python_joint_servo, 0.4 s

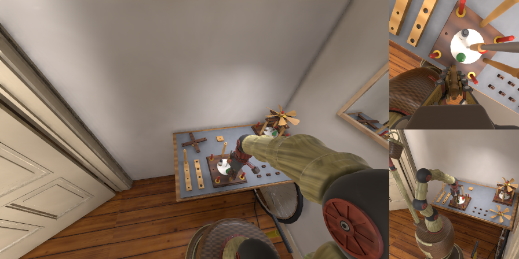R joints 3 -18 36 119 0 43 -48, 384 -19 124, 0 0 -100, 70 -71 0, 15. Torso joints 173. Base. Camera 53 193 826, 69 1 -72, 2 -100 0
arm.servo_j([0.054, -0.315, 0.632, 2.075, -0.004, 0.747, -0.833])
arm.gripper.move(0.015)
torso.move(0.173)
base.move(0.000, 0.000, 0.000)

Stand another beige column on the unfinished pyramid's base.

arm.servo_j([0.054, -0.328, 0.655, 2.064, -0.006, 0.747, -0.831])
arm.gripper.move(0.034)
